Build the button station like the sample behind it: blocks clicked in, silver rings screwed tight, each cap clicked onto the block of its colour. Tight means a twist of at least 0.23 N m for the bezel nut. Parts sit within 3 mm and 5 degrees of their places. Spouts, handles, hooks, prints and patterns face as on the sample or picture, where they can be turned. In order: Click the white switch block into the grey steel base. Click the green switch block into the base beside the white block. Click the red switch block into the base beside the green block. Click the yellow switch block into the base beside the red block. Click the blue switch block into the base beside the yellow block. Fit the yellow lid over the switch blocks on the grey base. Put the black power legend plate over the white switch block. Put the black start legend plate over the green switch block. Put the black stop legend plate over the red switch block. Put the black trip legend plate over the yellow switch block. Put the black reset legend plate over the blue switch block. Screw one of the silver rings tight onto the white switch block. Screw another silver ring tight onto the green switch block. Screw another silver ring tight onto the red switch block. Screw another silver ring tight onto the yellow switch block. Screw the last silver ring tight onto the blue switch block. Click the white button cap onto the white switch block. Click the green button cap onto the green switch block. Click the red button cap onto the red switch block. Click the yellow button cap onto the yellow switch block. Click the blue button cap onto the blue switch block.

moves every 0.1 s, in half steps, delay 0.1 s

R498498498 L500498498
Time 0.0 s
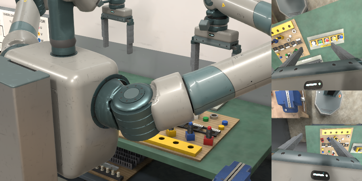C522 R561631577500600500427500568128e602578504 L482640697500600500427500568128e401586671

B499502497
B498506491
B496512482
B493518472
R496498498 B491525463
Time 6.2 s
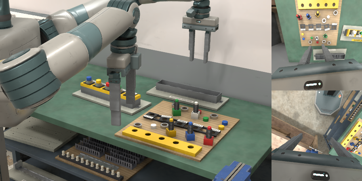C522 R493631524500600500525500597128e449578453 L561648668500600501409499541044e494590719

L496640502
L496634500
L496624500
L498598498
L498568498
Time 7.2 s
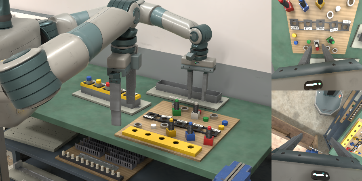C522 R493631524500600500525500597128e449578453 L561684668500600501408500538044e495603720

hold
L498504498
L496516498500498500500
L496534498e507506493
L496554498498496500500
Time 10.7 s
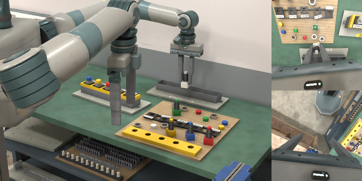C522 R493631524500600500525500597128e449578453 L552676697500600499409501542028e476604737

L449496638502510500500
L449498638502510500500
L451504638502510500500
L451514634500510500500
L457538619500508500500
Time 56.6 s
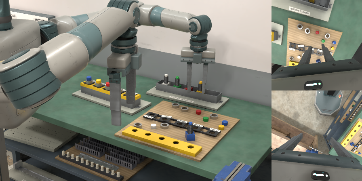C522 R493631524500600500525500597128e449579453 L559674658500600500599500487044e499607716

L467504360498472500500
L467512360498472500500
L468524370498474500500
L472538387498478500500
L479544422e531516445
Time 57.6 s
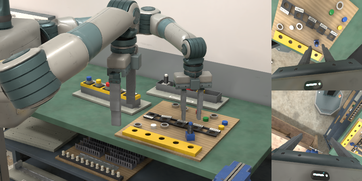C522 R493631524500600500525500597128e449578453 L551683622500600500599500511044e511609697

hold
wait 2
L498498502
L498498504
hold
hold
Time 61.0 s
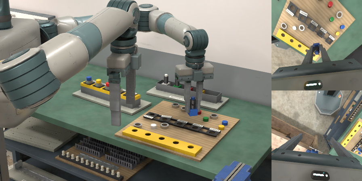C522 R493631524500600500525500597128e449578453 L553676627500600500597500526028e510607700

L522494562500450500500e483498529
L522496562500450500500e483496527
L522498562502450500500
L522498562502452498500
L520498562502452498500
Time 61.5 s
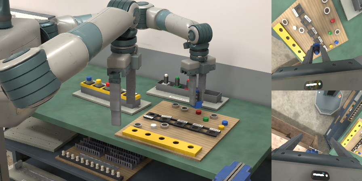C522 R493631524500600500525500597128e449578453 L558675642500600500580500560028e505606708

L520498564500450498500
L522498564500450500500
L522498564500450500500
L522498562500452500500
L520498562500450500500e489496515
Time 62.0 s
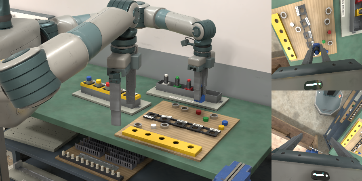C522 R493631524500600500525500597128e449578453 L563676654500600500556500583028e502607713

L520496562500450498500
L522496562502450498500
L520496562502452500500
L522498562500452500500
L521498560500452500500
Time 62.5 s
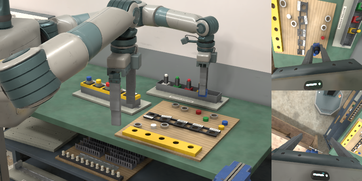C522 R493631524500600500525500597128e449578453 L568675667500600500524500597028e499607717

L520498562500450498500
L520496562502450498500
L522496562502450498500
L522496562500452500500
L522498562500452500500
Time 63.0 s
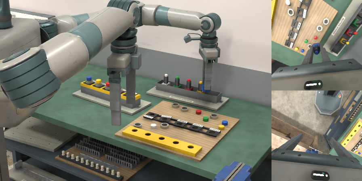C522 R493631524500600500525500597128e449578453 L573675680500600500488500599028e497607719

L520498562500450500500e504498496
L521496560502450498500e502494496
L521496560502450498500
L521496560500452498500
L522496562500450500500
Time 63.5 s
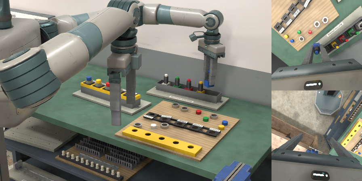C522 R493631524500600500525500597128e449578453 L578676694500600500451500587028e496607720

L522496562500450500500
L520498562502450500500
L521502560502452498500
L521514558502454498500
L517542550500460498500
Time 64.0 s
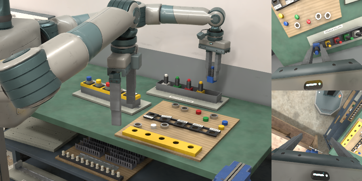C522 R493631524500600500525500597128e449578453 L583676706500600500426500567028e498608718

L513570537500470498500
L504576522e515532485
L501562508502492498500
L498534502
hold
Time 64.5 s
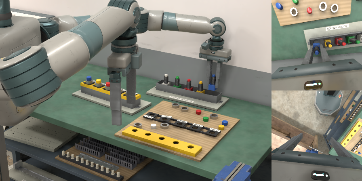C522 R493631524500600500525500597128e449577453 L585689713500600500415500553028e500613716

L496502498500500500500
hold
hold
hold
L496510500
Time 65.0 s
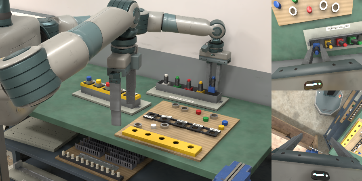C522 R493631524500600500525500597128e449577453 L585690713500600500415500553028e500614716

L496524500
L496536500
L498538500
L498536500
L498532498
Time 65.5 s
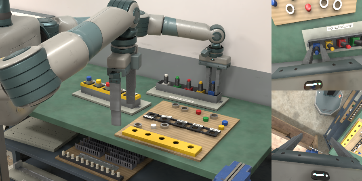C522 R493631524500600500525500597128e449577453 L585696713500600500415500553028e500617715

L496530498
L496530498
L496536500
L496544500
L496546500
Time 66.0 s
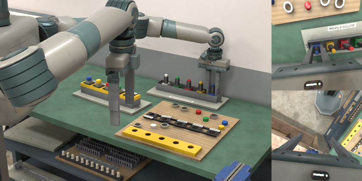C522 R492631524500600500525500597128e449577453 L585699713501600500415501553028e501619713

L496544500500500502500
L496532500
L496516500
L496504500
L496494500
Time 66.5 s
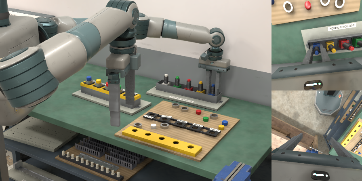C522 R493631524500600500525500597128e449578453 L585699713501600500415501553028e501619713

L496490500
hold
hold
hold
hold
L496496498500500500500
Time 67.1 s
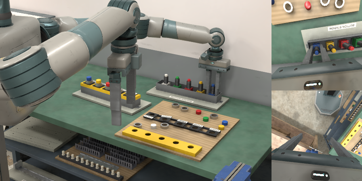C522 R493631524500600500525500597128e449577453 L585699713501600500415500553028e500619715

hold
hold
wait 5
L496496500500500500510
L496496500500500500509
hold
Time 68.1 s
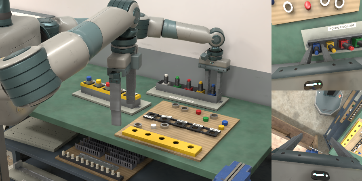C522 R493631524500600500525500597128e449577453 L585699713501600500415500553037e500619715

hold
L498494498
L496474498
L496448498500500502500
L496414498
L493394491500504500500
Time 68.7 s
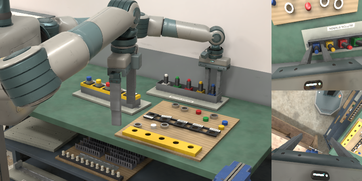C522 R493631524500600500525500597128e449577453 L585694713500600500415500553037e500616715

L477390468500514500500
L459404442500528500535
L444430416500538500500e475468530
L435454402500544500500
L430476393500548502500
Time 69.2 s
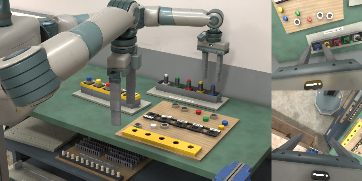C522 R493631524500600500525500597128e449577453 L579676703501600500425500566072e494608722

L428488391500550502500
L428494391500550502500
L428498391498550502500
L428498391498550502500e502500498
L428500391498550502500e507496493
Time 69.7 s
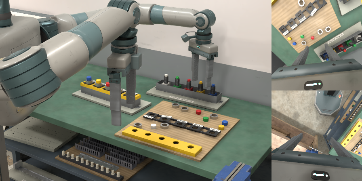C522 R493631524500600500525500597128e449577453 L565673681501600501452500588072e491608725

L428500391498550502500
L428500391500550502500
L428498391500550502500
L428498391500550502500
L430498391498550502500
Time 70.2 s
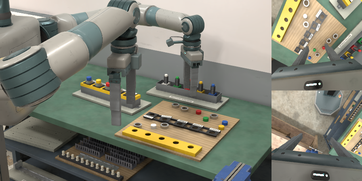C522 R493631524500600500525500597128e449577453 L551674659500600501486499599072e494608722

L430498391498550502500e534494461
L430500393498550502500
L428502393500550500500
L430510393500550500500
L430522393500550500500
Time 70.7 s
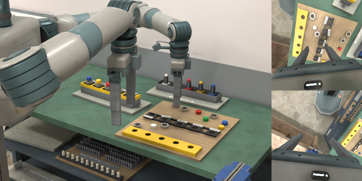C522 R493631524500600500525500597128e449577453 L538674639500600500519500598072e500607715

L433546397500548502500
L438568408498542502500
L452590429498532502500e531546447
L466598453498522500500e522546458
L480586474e513540473
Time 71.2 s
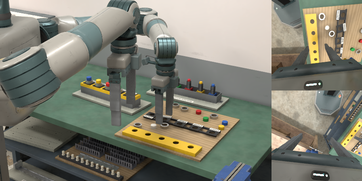C522 R493631524500600500525500597128e449577453 L525684619500600501549500587072e509613702

L489564489e505534486
L496532498e500522496
hold
L498502502500500500500
hold
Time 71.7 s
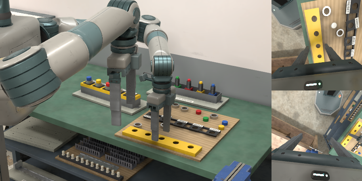C522 R493631524500600500525500597128e449577453 L523697616500600500553500585072e510618699

hold
L498514500
L498528500
L498536502
L500532502
L498520500
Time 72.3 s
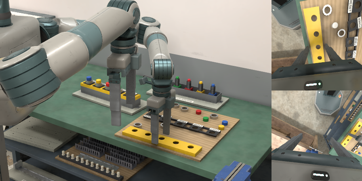C522 R493631524500600500525500597128e449577453 L523701616500600500554500584072e510621699

hold
hold
L498498500500502500460
L498498500500502500460
L500498500500500500460
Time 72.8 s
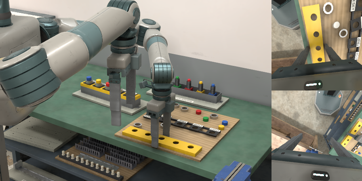C522 R493631524500600500525500597128e449577453 L523703616500600500554500584058e510622698

L498498500500500500490
L498498500500500500490
L498498502500500500490
hold
hold
L498498500
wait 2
L498480500
L498456502
L501420508
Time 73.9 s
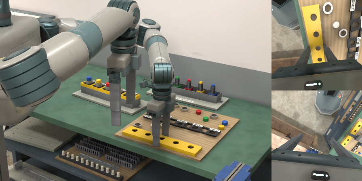C522 R493631524500600500525500597128e449577453 L523703616500600500554500584056e510622699

L504394516
L510382541
L518384566
L527404595
L533428616
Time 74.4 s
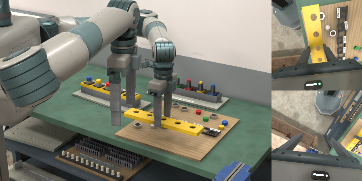C522 R493631524500600500525500597128e449577453 L525683621500600500554500584056e507612705

L538452630
L542472636
L543484639
L543494639
L541498640
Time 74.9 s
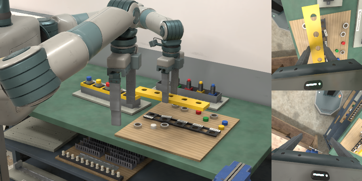C522 R493631524500600500525500597128e449577453 L533673647499600499554501584056e494609723

L541498640
L543498641
L543498641
L543498641
L541498638
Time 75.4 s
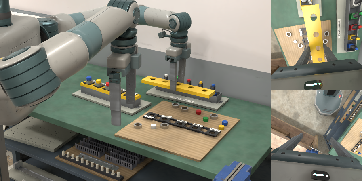C522 R493631524500600500525500597128e449577453 L544673680499600499554501584056e478611736

L543496639
L543498639
L543502639
Re502502504 L542510636e496498504
L538522626
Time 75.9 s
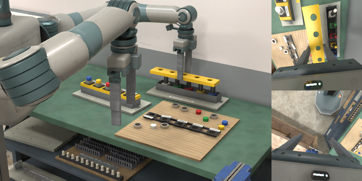C522 R493631524500600500525500597128e449577453 L553674709499600499554501584056e474611739

L534534612
L523540576
L512542543
L505528514
hold
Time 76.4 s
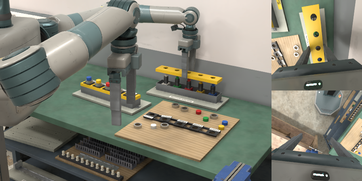C522 R493631524500600500525500597128e448577453 L559681727499600500554501584056e474612739

hold
hold
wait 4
L498496496
hold
hold
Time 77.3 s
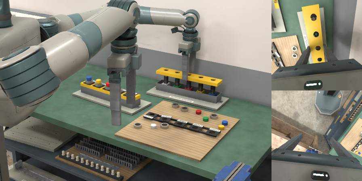C522 R493631524500600500525500597128e448577453 L559683727500600500554500584056e475613739

hold
hold
L498514498500498500500
L498530498
L498540498
L498538500
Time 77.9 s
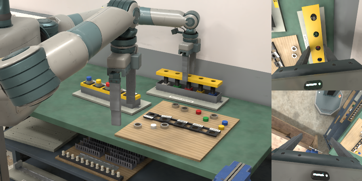C522 R493631524500600500525500597128e448577453 L559685727500600500553500585056e475613738

L496532500
L496528500
L496526498
L498522498
L498514498
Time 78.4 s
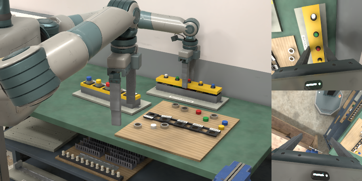C522 R493631524500600500525500597128e448577453 L559693727500600500553500585056e475616738

hold
hold
hold
hold
L498500500500500500511
hold
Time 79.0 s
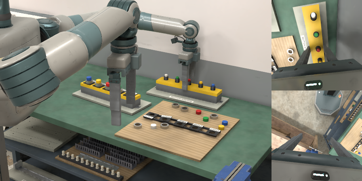C522 R493631524500600500525500597128e449577453 L559694727500600500553500585056e475616738

hold
hold
L496486498
L496468498
L496440496
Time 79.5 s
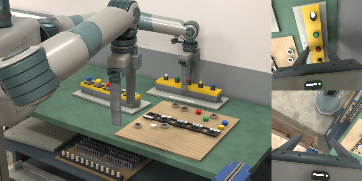C522 R493631524500600500525500597128e448577453 L559694727500600500553500585067e475616738

Re504502504 L495410493500504500500e500472500
L488398477500512500500
L476408452500528500500
L466434429500540500483
L462458416500548500500
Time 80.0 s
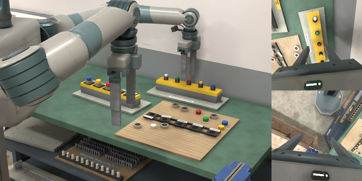C522 R493631524500600500525500597128e448577453 L558679724500600500558500581067e474612739

L460476414500548500500
L460488414500550502500
L460494414498550502500
L458496412498550502500
L458498412498550500500
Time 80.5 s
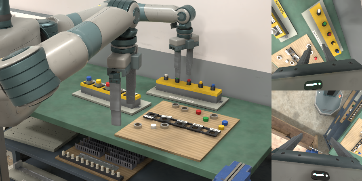C522 R493631524500600500525500597128e448577453 L550674705500600500585500553050e472611740

L458498412500550500500
L460498412500550500500e517496488
L460496412500548502500e519490486
L460496414498548502500e524490484
L460498414498550502500e526496482
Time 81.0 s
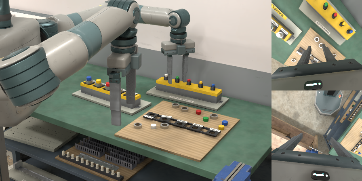C522 R493631524500600500525500597128e448578453 L542674687500600500598500520050e475610739

L460504414498550500500
L460512414500550500500
L460530414500548500500
L460552414500548500500
L465578426500542502500
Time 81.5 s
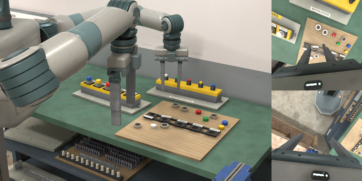C522 R493631524500600500525500597128e448578453 L535676671500600500599500488050e479610735

L473598445500532500500
L483596466498518500500
L490578483498508500500
L495550493
hold
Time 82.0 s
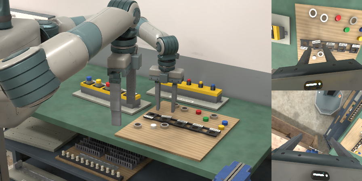C522 R493631524500600500525500597128e448578453 L530695660500600500594500467050e484617731

hold
hold
hold
L498510498
L498522498
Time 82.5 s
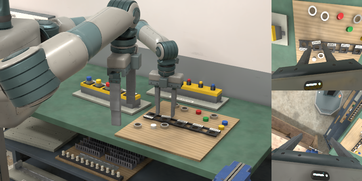C522 R493631524500600500525500597128e448578453 L530697660500600500594500467050e484618731

L498528498
L498524498
L498516500
hold
L498502500500500500460
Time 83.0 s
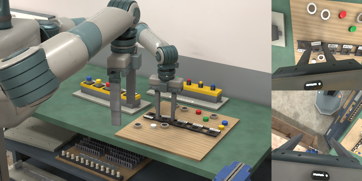C522 R493631524500600500525500597128e448578453 L530702660500600500594500467050e485620731

L498502500500500500460
L498504500500500500460
L498504500500500500490
L498504500500500500490
L498504500500500500490
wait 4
L498484500e504488496
L498462500500498500500
L500424502500496500500
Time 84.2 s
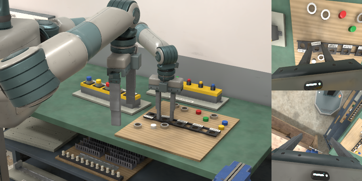C522 R493631524500600500525500597128e448578453 L530702660500600500594500467042e485619731

L497394508500490500500
L498378520500480500500
L499382532500468500500
L500406540500458500500
L500434546500454500500
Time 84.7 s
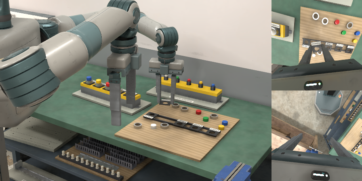C522 R493631524500600500525500597128e448578453 L530682663500600500597500476042e482613733

L500464548502450502500
L500480548502450500500
L500492548500450500500
L502496548500450500500
L501498550500450500500
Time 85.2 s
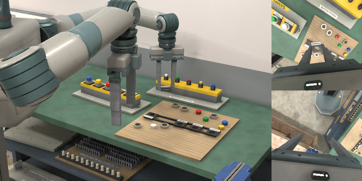C522 R493631524500600500525500597128e448578453 L531674673500600500599500511042e476611738

L500498548502450500500
L500498548502450500500
L500498548500450500500
L502498548500450500500
L500498548500450500500
